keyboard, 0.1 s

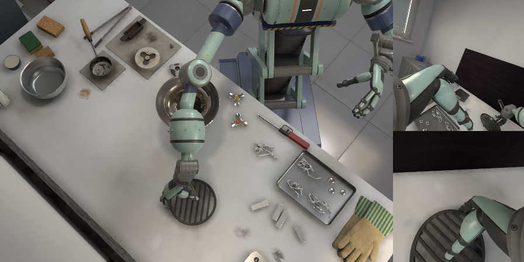R -95 1605 379, 35 91 -21, -94 32 -15, 96, tips 15 -12 123, 21 107 124, 4 108 125, -13 107 122. L 451 1253 629, -82 47 -33, -23 25 94, 96, tips 15 12 123, 21 -106 124, 4 -106 125, -13 -107 122. Camera 2404, -2 92 38, 100 3 0

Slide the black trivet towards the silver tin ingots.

R> d16 w1 i2 q2
